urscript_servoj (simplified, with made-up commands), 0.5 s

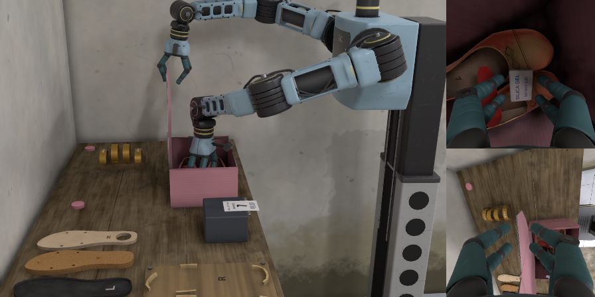R joints 110 43 -112 72 -81 80 31, 607 -308 310, 17 -5 -98, -98 8 -18, 30, tips 19 -23 131, 19 23 131, -19 22 131, -19 -23 131. L joints 70 -2 -97 55 75 -71 -50, 506 -46 57, 5 -2 -100, 36 93 0, 51, tips 18 34 131, 19 -33 131, -19 -34 131, -19 33 131. Torso joints 775. Base. Camera 458 1461 677, -1 -94 -33, -100 1 0
right: servoj([1.9279, 0.7472, -1.9512, 1.2512, -1.4085, 1.3936, 0.5437])
right: rq_move(185)
right: set_thumb([0.019, -0.023, 0.131])
right: set_index([0.019, 0.023, 0.131])
right: set_middle([-0.019, 0.022, 0.131])
right: set_ring([-0.019, -0.023, 0.131])
left: servoj([1.2221, -0.0371, -1.6975, 0.9616, 1.3062, -1.2416, -0.8794])
left: rq_move(138)
left: set_thumb([0.018, 0.034, 0.131])
left: set_index([0.019, -0.033, 0.131])
left: set_middle([-0.019, -0.034, 0.131])
left: set_ring([-0.019, 0.033, 0.131])
set_torso([0.775])
set_base([0.000, 0.000, 0.0000])

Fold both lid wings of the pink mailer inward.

right: servoj([1.9274, 0.7479, -1.9517, 1.2534, -1.4092, 1.3923, 0.5451])
right: set_index([0.019, 0.024, 0.131])
right: set_ring([-0.019, -0.022, 0.131])
left: servoj([1.2941, 0.0106, -1.6819, 1.0783, 1.3396, -1.3024, -0.8297])
left: rq_move(137)
left: set_index([0.019, -0.034, 0.131])
left: set_ring([-0.019, 0.034, 0.131])
set_base([0.000, 0.000, 0.0002])
